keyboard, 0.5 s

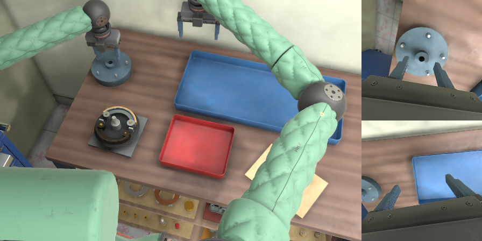R 33 968 933, 0 100 0, 99 0 -14, 110. L -296 1065 924, 0 100 0, 99 0 -14, 60. Camera 1149, -3 85 52, 100 3 0

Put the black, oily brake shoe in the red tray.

L> f33
